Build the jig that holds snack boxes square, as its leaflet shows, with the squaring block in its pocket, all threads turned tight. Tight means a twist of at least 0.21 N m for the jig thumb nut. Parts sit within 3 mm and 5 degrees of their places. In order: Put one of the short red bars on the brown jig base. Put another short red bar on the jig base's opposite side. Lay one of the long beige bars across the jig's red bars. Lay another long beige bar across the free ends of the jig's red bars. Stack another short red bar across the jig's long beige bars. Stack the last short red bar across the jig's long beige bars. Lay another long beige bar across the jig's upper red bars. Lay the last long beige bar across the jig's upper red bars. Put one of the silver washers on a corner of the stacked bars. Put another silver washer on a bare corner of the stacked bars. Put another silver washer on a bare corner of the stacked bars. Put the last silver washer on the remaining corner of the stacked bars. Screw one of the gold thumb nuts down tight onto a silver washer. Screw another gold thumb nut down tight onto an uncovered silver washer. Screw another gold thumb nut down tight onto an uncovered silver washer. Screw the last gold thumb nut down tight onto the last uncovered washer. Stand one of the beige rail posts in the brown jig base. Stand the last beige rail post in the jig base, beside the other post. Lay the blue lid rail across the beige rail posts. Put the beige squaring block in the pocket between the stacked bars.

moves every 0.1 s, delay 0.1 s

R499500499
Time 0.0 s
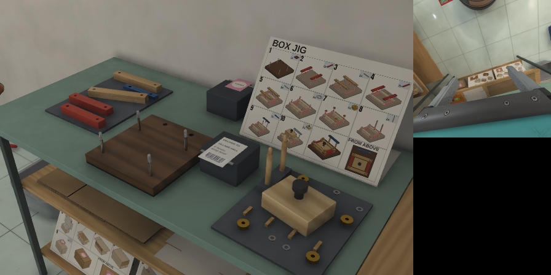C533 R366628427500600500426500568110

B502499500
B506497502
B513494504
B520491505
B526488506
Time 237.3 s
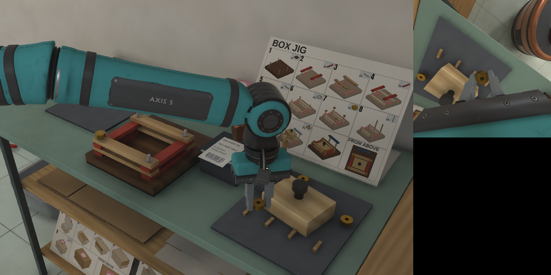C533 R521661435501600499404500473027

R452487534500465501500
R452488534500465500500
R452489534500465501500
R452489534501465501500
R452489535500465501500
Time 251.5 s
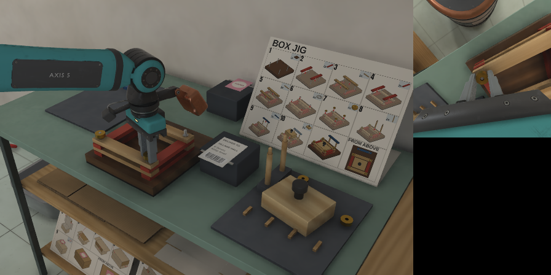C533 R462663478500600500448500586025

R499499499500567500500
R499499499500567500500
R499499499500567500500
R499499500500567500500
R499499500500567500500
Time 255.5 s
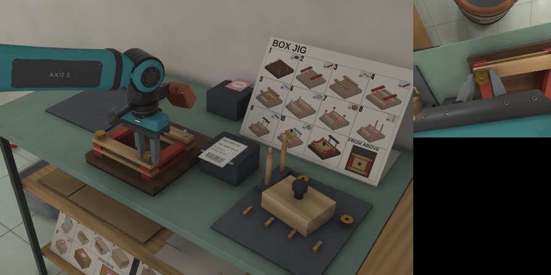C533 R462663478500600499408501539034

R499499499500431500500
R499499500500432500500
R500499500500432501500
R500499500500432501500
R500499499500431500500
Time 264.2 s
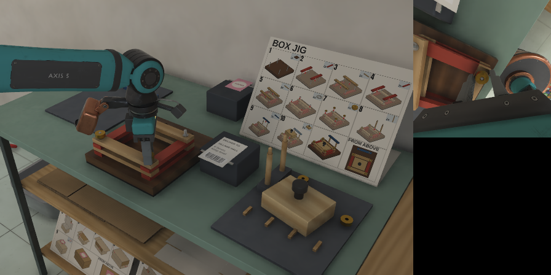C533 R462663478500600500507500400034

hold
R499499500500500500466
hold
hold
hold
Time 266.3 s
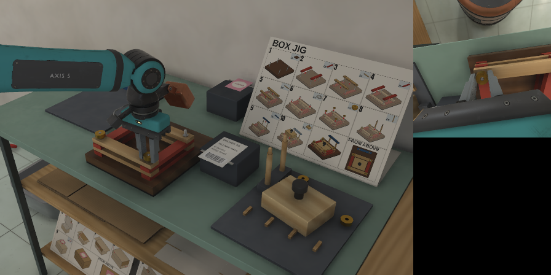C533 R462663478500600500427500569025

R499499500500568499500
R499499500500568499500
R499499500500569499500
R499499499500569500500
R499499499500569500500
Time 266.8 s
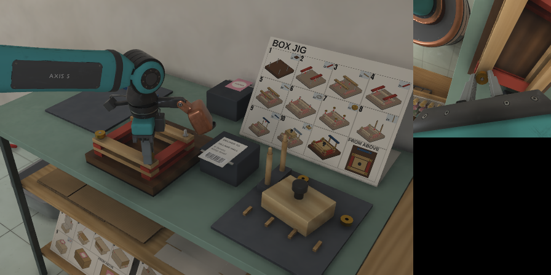C533 R462663478500600500523500597025

R499499499500568500500
R499499499500568500500
R499499499500568500500
R499499499500569500500
R499499499500569500500
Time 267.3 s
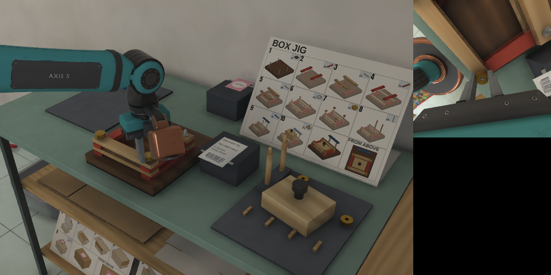C533 R462664478500600500595500530025

R499499499500568500500
R499499499500561500500
R499499499500551500500
R499499499500533500500
R499499499500517500500
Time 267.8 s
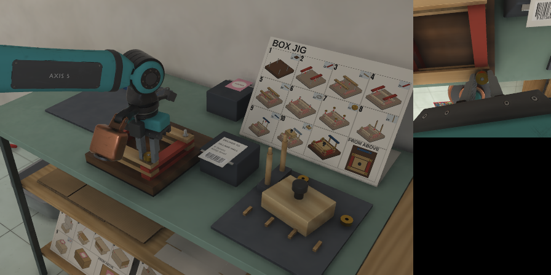C533 R462664478500600500582500442025

hold
hold
hold
R499499499500499500510
R499499499500499500509
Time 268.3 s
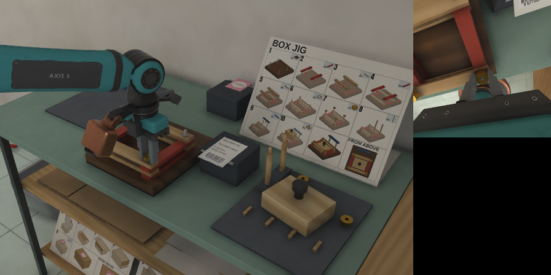C533 R462664478500600500576500435025

hold
hold
R499499500500499500500
R499499500500489500500
R499499500500475500500
R499499499500459500500
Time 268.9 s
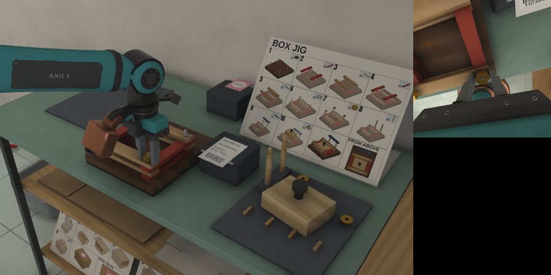C533 R462664478500600500581500441034

R499499499500448500500
R499499499500441500500
R499499500500438500500
R500499500500437500500
R499499499500437500500
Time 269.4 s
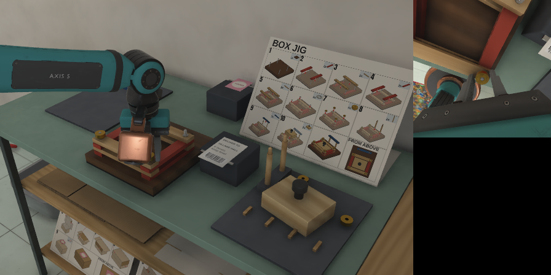C533 R462664478500600500598500518034

R499498499500437499500
R499498499500438499500
R499499499500438499500
R499499500500438500500
R499499499500437500500
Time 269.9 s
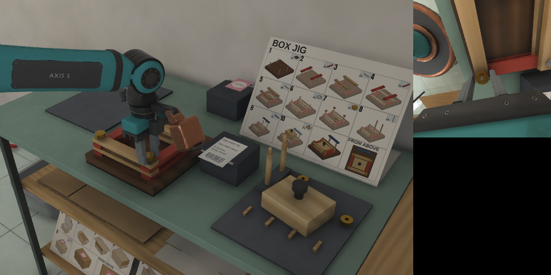C533 R462664478500600499542501591034

R499499499501437500500
R499499499501437500500
R500499499501438500500
R500499500500438500500
R500499500500437500500
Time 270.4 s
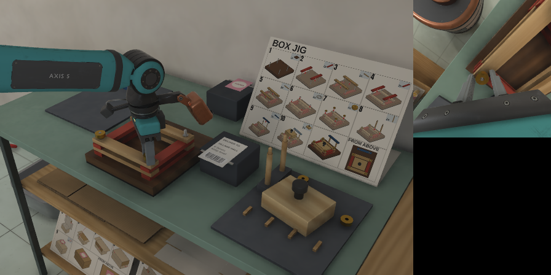C533 R462664478500600500450500587034

R499499500500437500500
R499499499500438500500
R499499499500444500500
R499499499500452500500
R499498500501468501500
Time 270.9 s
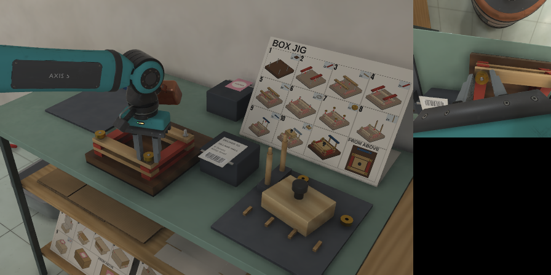C533 R462664478501600499401501513034

R500498500501483501500
hold
R500499499500499500500
R499499499
R499499499500501500466
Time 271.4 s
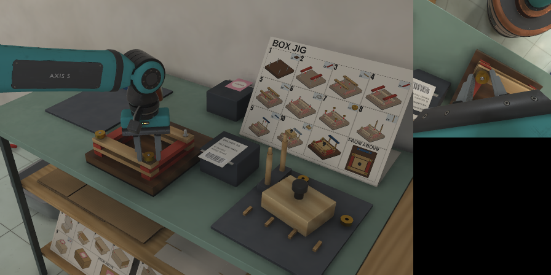C533 R462663478500600500400500491034

hold
R499499500500500500500
hold
R499499500500501500500
R499499500500511500500
R499499500500525500500
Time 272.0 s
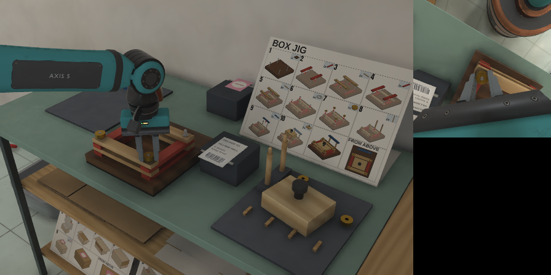C533 R462663478500600500400500495025

R499499500500540500500
R499499500500551500500
R499499500500557500500
R499499500500560500500
R499499500500560500500
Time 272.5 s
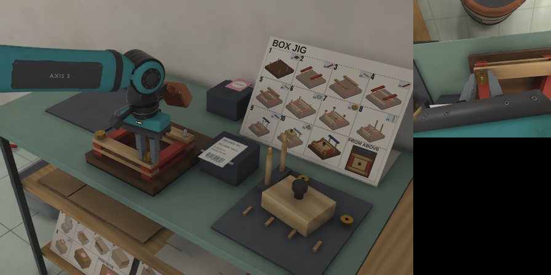C533 R462664478500600500422500563025

R499499500500560500500
R499499500500560500500
R499499500500561500500
R499499500500561500500
R499499500500561500500
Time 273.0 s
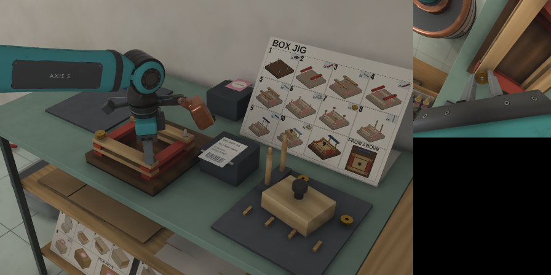C533 R462664478500600500503500600025

R499499500500561500500
R499500500500560500500
R499499500500555500500
R499499500500548500500
R499499500500533500500
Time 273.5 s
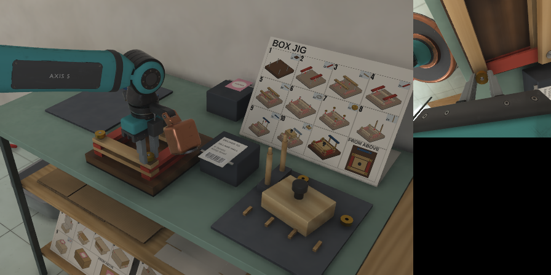C533 R462664478500600500577500564025

hold
hold
hold
hold
R499499500500507500500
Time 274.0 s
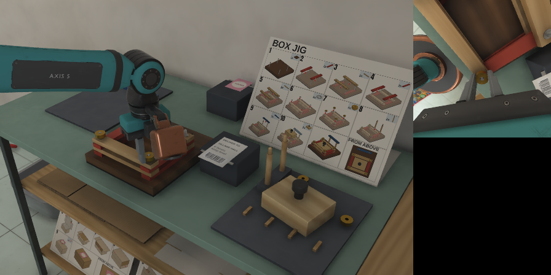C533 R462664478500600500585500552025

R499499500500512500500
R499499500500516500500
R499499500500518500500
R499499500500518500500
R499499500500517500500
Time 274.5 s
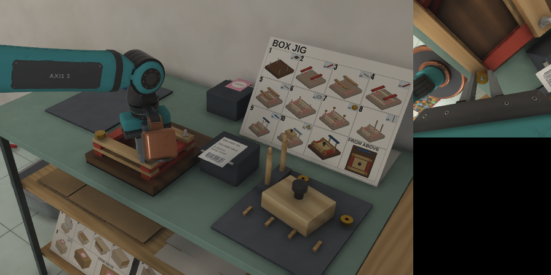C533 R462664478500600500595500533025

R499499500500512500500
hold
hold
hold
R499499500500501500511
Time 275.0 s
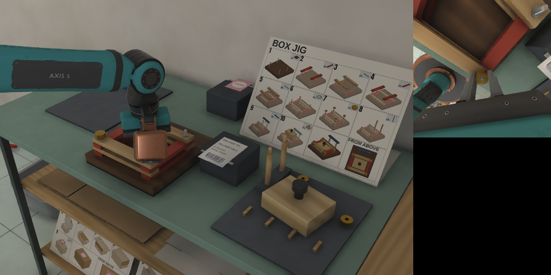C533 R462664478500600500597500523025

hold
hold
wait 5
R500500498
hold
hold
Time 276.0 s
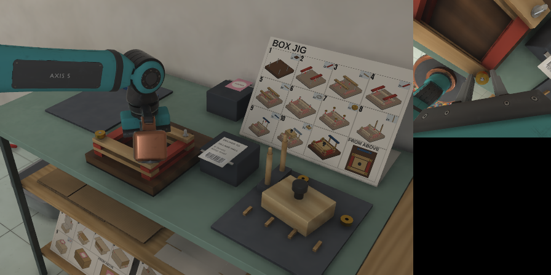C533 R462664478500600500597500523036

hold
R499493500
R499485500
R500472500
R502460499500499500500
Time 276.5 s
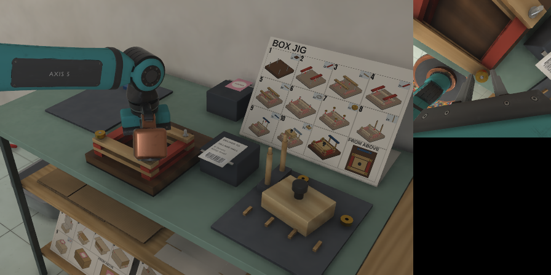C533 R462661478500600500597500523036

R508448499500497500500
R515443499500493500500
R528448499500487500500
R540458499500481500500
R551474498500476500500
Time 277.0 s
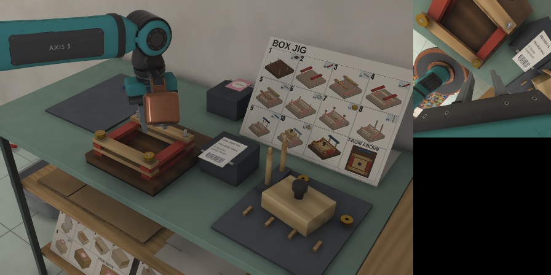C533 R471638478500600500593500536036

R557487498500473500500
R560496498500472500500
R561499498500472500500
R562499498501471499500
R562499498501471499503
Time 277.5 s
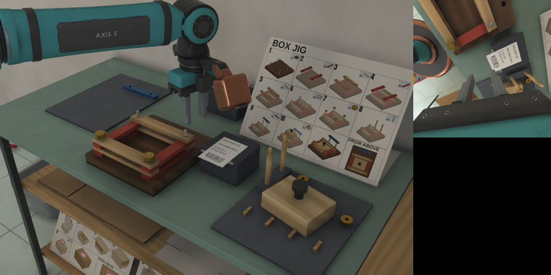C533 R497635477499600500571501571036

R562499498500471499500
R561500498500472499500
R561500498500472499500
R560500498500472499500
R561499498500471499500
